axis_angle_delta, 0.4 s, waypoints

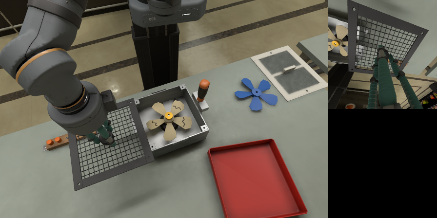R 585 -216 197, -1 1 -100, 94 -34 -2, 38. Base. Camera 807 -63 687, -50 4 -86, 15 99 -4

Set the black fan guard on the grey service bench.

position: 3.5 -5.8 -7.9; rotation: -0.38 -0.92 0.05 1.0; gripper: 3.0
